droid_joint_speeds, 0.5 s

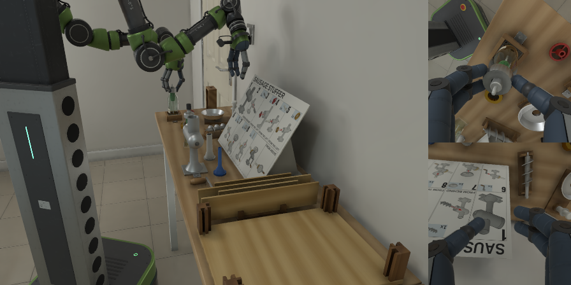R joints 58 8 115 -43 -111 -117, 241 -604 279, 0 0 -100, 77 63 0, 37, tips 0 -28 145, 12 26 147, -12 26 147. L joints -53 31 59 -12 -63 -156, 450 -252 148, -15 9 -98, 84 -51 -18, 30, tips 0 24 144, 12 -24 146, -12 -24 146. Torso joints 834. Base. Camera -1006 -848 545, 89 24 -40, 26 -97 -1

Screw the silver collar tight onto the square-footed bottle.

[0.00, 0.00, 0.00, 0.00, 0.00, 0.00, 0.70, 0.000, 0.000, 0.000, 0.000, 0.000, 0.000, 0.000, 0.000, 0.000, 0.01, 0.00, 0.01, 0.07, 0.02, -0.12, 0.88, 0.000, 0.000, 0.000, 0.000, 0.000, 0.000, 0.000, 0.000, 0.000, 0.000, 0.000, 0.000, 0.000]
